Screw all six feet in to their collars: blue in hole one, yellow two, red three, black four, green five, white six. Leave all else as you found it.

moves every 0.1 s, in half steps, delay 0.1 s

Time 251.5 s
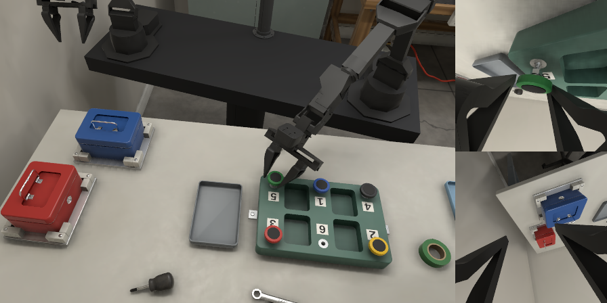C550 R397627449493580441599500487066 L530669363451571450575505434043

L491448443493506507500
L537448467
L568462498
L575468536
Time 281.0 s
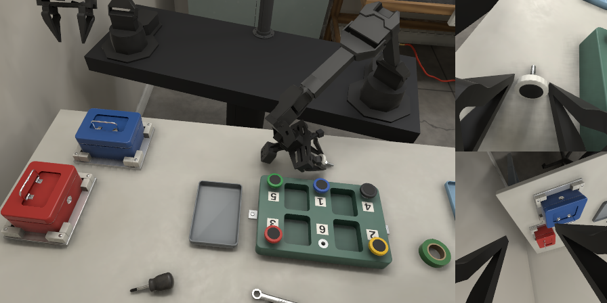C550 R397627449493580441599500487066 L571682391570571498500497400048

L497490494496496500500
L500490496498492502460
L500490496498492502460
L499492494498494502461
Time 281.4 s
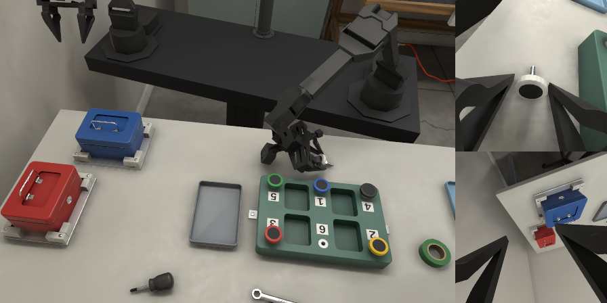C550 R397627449493580441599500487066 L571682391571570498501497400048

hold
hold
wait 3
L493462493495498507500
L491434489491496511500
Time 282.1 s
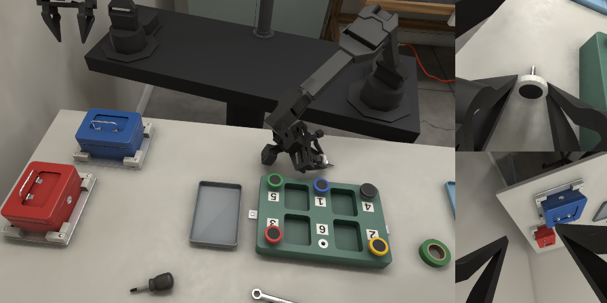C550 R397627449493580441599500487066 L571682391572570500503497400039

L488406479480488522500
L483382465467480535500
L481368443452466550500
L479366426443454561500
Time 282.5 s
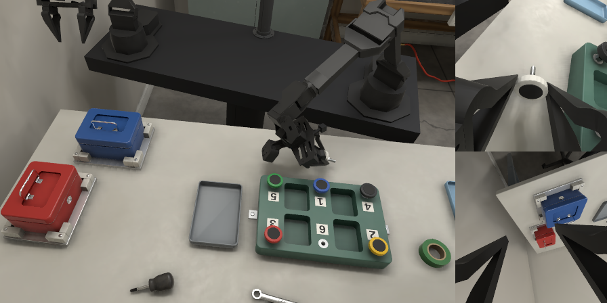C550 R397627449493580441599500487066 L571674389567574500510490401039

L476370406440446568500
L474378390438440568500
L473398376441436565500
L472418366443432563500
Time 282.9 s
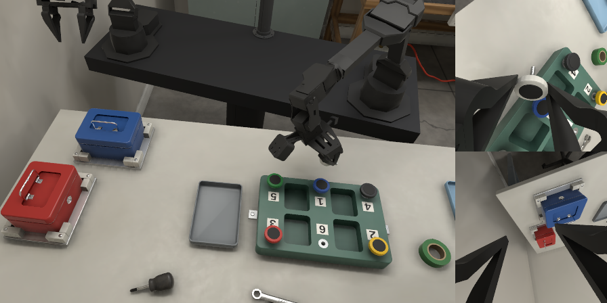C550 R397627449493580441599500487066 L567662376544590492543472414039

L469426356445430563500
L469436350449430563500
L470452346453430562500
L474462344457430564500
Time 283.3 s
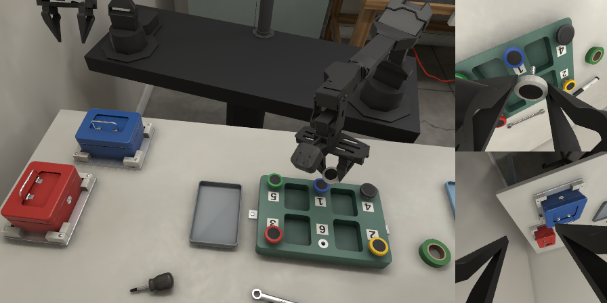C550 R397627449493580441599500487066 L563653355519596479579472446039

L479478351461430562500
L480496365469434557500
L485514393478446546500
L487528423485460535500
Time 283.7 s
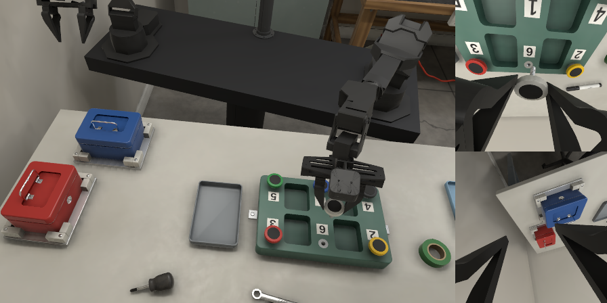C550 R397627449493580441599500487066 L559652334501594465598493483039

L492540455492474523500
L498542478497486512500
L501532492
L504522498
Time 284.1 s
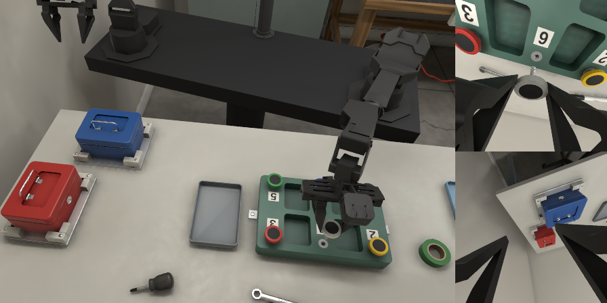C550 R397627449493580441599500487066 L558659327496592462600504497039

L504506498498498500500
hold
hold
hold
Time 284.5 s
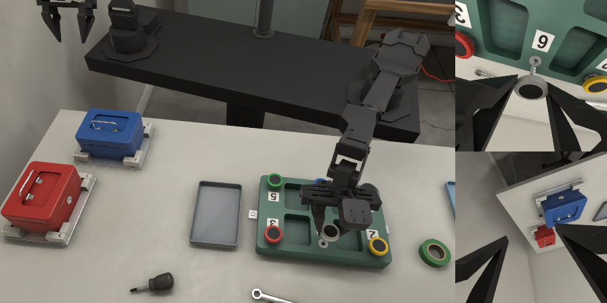C550 R397627449493580441599500487066 L558663327496593462600503498039

L502496498
L502502498500500500500
L502506496
L502510496502500500500
L502510496502500500500
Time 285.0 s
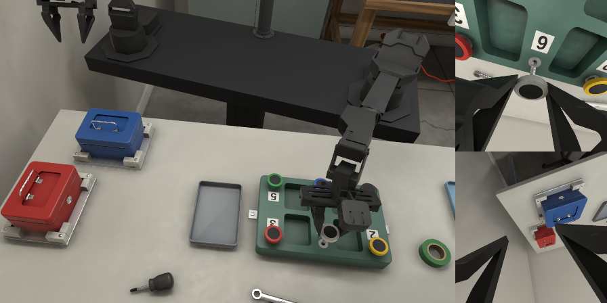C550 R397627449493580441599500487066 L558664327496593463600503498039

L502508496502500500500
hold
L502492496
hold
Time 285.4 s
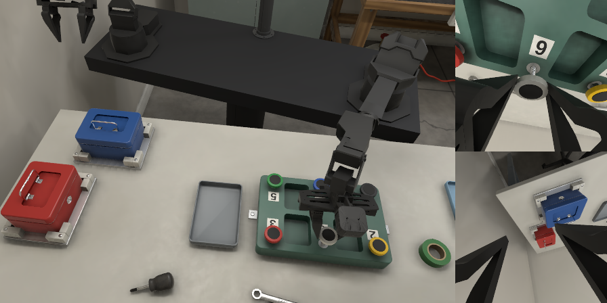C550 R397627449493580441599500487066 L559667328497594465600502498039

hold
L500470496494516503500
L498452496490532505500
L496448496491546507500
L496448496491550507500
L496448496491550507500
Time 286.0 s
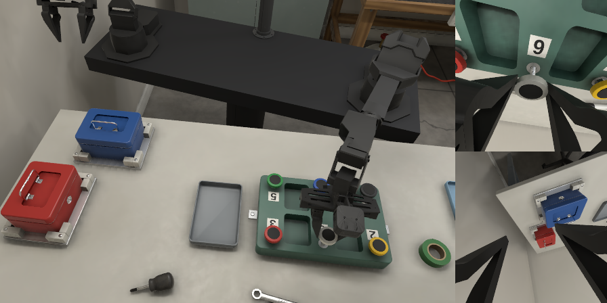C550 R397627449493580441599500487066 L558667327493594466599502485039

L496448496488550505500
L496452496490550505500
L495452494490548505500
L495440494490540505500
